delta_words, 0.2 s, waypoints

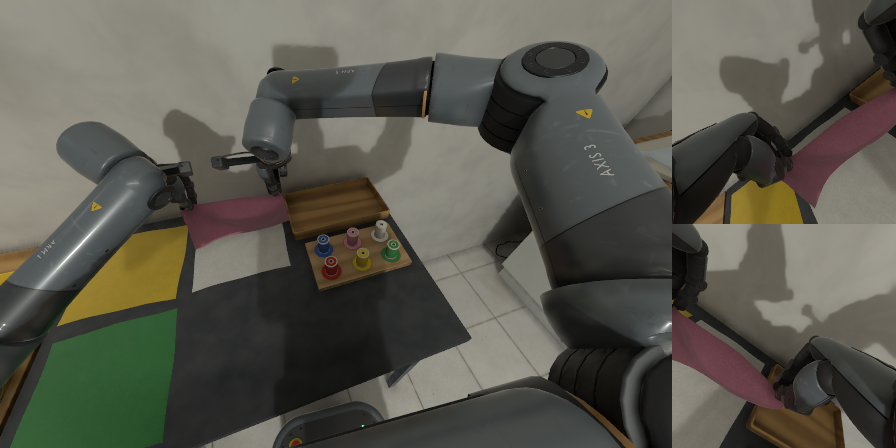R -151 383 457, 0 100 0, -28 0 96, 0, tips 16 40 122, 24 47 124, 6 47 123, -14 43 56. L -336 384 401, 0 100 -1, 28 -1 -96, 0, tips 19 -46 121, 25 -62 124, 6 -49 123, -14 -43 56. Base. Head -12 48. Camera 554, 0 74 67, 100 0 0

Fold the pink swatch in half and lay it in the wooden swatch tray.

R right 60 away 20 tipaway 0 open 1t504526487i499483492m500488493r500500500 L right 60 away 20 tipaway 0 open 1t502478489i499514495m500511493r500501501 B500500500 E500500
